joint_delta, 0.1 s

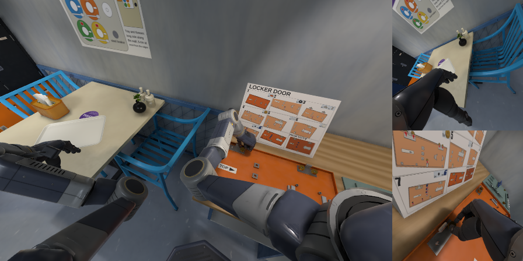R joints -30 59 80 63 -95 -75 80, 526 -349 39, 0 0 -100, -26 -97 0, 1, tips 22 35 124, 16 59 126, 6 44 75, -10 40 66, -22 39 60. L joints -11 50 55 113 -17 -115 -53, 448 352 223, 0 0 -100, -100 0 0, 96, tips 15 12 123, 21 -106 124, 4 -106 125, -13 -107 122, -28 -104 102. Torso joints 606. Base. Camera 112 -14 667, 67 -13 -73, -19 -98 0

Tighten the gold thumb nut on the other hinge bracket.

R460477528557538578385499t493500500i500499500m500499499l500500500 L499499500499500501501500 B500500500
